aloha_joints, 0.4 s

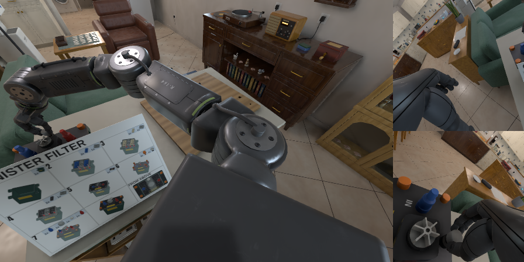R joints 94 21 -103 55 97 -46 4, 706 -104 1008, 0 0 -100, 87 50 0, 16, tips 12 24 104, 19 51 105, 6 53 106, -9 36 47, -18 36 43. L joints -19 135 37 105 108 -59 44, 514 244 1244, 0 0 -100, -100 0 0, 81, tips 13 10 103, 18 -89 104, 3 -90 105, -11 -90 102, -24 -88 86. Torso joints 745. Base. Head -63 52. Camera 89 -67 1409, 28 -55 -78, -89 -45 0
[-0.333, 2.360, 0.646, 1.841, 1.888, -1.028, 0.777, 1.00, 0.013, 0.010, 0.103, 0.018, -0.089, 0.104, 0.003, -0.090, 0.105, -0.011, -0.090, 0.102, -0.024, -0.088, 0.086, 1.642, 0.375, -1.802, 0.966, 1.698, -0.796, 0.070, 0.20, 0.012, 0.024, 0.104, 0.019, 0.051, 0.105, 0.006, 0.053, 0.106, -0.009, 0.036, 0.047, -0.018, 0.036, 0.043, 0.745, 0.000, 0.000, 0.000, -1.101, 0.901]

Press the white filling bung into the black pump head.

[-0.333, 2.360, 0.646, 1.841, 1.888, -1.028, 0.777, 1.00, 0.013, 0.010, 0.103, 0.018, -0.089, 0.104, 0.003, -0.090, 0.105, -0.011, -0.090, 0.102, -0.024, -0.088, 0.086, 1.630, 0.374, -1.803, 0.963, 1.692, -0.784, 0.070, 0.01, 0.015, 0.044, 0.097, 0.018, 0.041, 0.101, 0.005, 0.042, 0.101, -0.009, 0.037, 0.046, -0.018, 0.035, 0.043, 0.745, 0.000, 0.000, 0.000, -1.099, 0.901]
